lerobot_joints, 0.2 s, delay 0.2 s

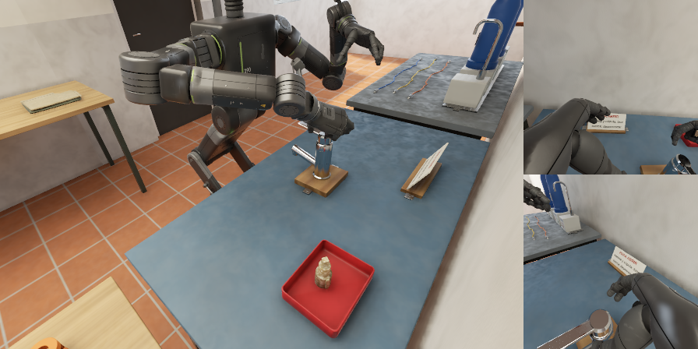R joints 103 57 -109 100 132 -41 -2, 465 -144 197, -34 49 -80, 82 57 0, 69, tips 15 4 124, 24 89 125, 6 89 125, -10 41 62, -21 39 56. L joints 42 32 -8 138 52 -95 76, 422 126 322, 21 -71 -67, -98 -18 -11, 96, tips 15 12 123, 21 -106 124, 4 -106 125, -13 -107 122, -28 -104 102. Torso joints 290. Base. Camera 762 -755 546, -54 59 -60, 77 64 -7
{"right_j1.pos": 103.5, "right_j2.pos": 57.2, "right_j3.pos": -109.2, "right_j4.pos": 99.6, "right_j5.pos": 132.5, "right_j6.pos": -40.6, "right_j7.pos": -1.5, "right_grip.pos": 72, "right_thumb_x.pos": 14.9, "right_thumb_y.pos": 4.4, "right_thumb_z.pos": 124.2, "right_index_x.pos": 24.1, "right_index_y.pos": 88.9, "right_index_z.pos": 125.4, "right_middle_x.pos": 6.0, "right_middle_y.pos": 88.9, "right_middle_z.pos": 125.0, "right_ring_x.pos": -9.8, "right_ring_y.pos": 41.3, "right_ring_z.pos": 62.5, "right_little_x.pos": -21.3, "right_little_y.pos": 39.4, "right_little_z.pos": 56.0, "left_j1.pos": 42.2, "left_j2.pos": 31.8, "left_j3.pos": -8.2, "left_j4.pos": 137.9, "left_j5.pos": 52.1, "left_j6.pos": -95.0, "left_j7.pos": 75.7, "left_grip.pos": 100, "left_thumb_x.pos": 15.0, "left_thumb_y.pos": 12.0, "left_thumb_z.pos": 123.1, "left_index_x.pos": 21.1, "left_index_y.pos": -105.7, "left_index_z.pos": 124.2, "left_middle_x.pos": 4.0, "left_middle_y.pos": -106.2, "left_middle_z.pos": 125.3, "left_ring_x.pos": -12.6, "left_ring_y.pos": -106.9, "left_ring_z.pos": 121.5, "left_little_x.pos": -28.1, "left_little_y.pos": -104.4, "left_little_z.pos": 102.2, "t1.pos": 290.4, "forward.pos": 0.0, "left.pos": 0.0, "turn_left.pos": 0.0}

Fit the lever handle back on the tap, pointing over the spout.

{"right_j1.pos": 110.0, "right_j2.pos": 63.7, "right_j3.pos": -105.7, "right_j4.pos": 102.1, "right_j5.pos": 132.9, "right_j6.pos": -50.4, "right_j7.pos": 1.9, "right_grip.pos": 74, "right_thumb_x.pos": 14.8, "right_thumb_y.pos": 3.3, "right_thumb_z.pos": 124.4, "right_index_x.pos": 24.1, "right_index_y.pos": 89.8, "right_index_z.pos": 125.3, "right_middle_x.pos": 5.8, "right_middle_y.pos": 89.1, "right_middle_z.pos": 125.0, "right_ring_x.pos": -9.8, "right_ring_y.pos": 41.3, "right_ring_z.pos": 64.5, "right_little_x.pos": -21.4, "right_little_y.pos": 38.7, "right_little_z.pos": 58.7, "left_j1.pos": 42.2, "left_j2.pos": 31.8, "left_j3.pos": -8.2, "left_j4.pos": 137.9, "left_j5.pos": 52.1, "left_j6.pos": -95.0, "left_j7.pos": 75.7, "left_grip.pos": 100, "left_thumb_x.pos": 15.0, "left_thumb_y.pos": 11.9, "left_thumb_z.pos": 123.1, "left_index_x.pos": 21.1, "left_index_y.pos": -105.6, "left_index_z.pos": 124.2, "left_middle_x.pos": 4.0, "left_middle_y.pos": -106.2, "left_middle_z.pos": 125.3, "left_ring_x.pos": -12.6, "left_ring_y.pos": -106.9, "left_ring_z.pos": 121.5, "left_little_x.pos": -28.2, "left_little_y.pos": -104.3, "left_little_z.pos": 102.2, "t1.pos": 290.4, "forward.pos": 0.0, "left.pos": -0.1, "turn_left.pos": 0.0}
